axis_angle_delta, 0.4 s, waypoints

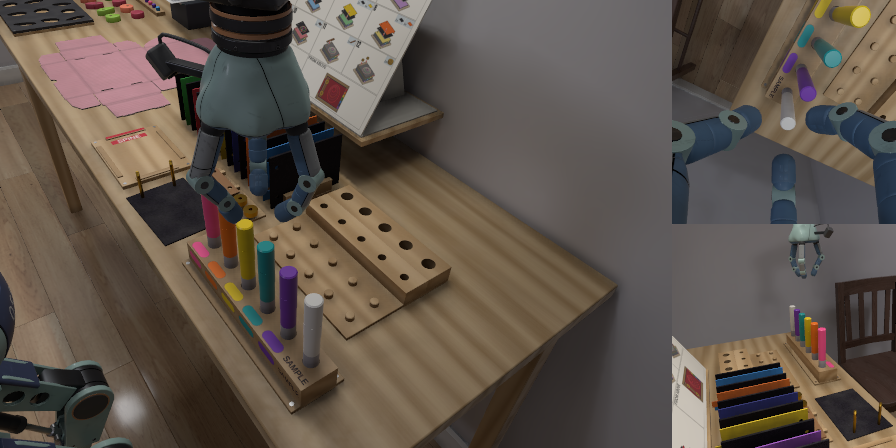R 315 -300 262, -1 0 -100, 100 6 -1, 35, tips 0 -26 147, 22 13 146, -22 13 146. Base. Camera 149 -650 559, 45 62 -64, 83 -55 6

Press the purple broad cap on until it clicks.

done
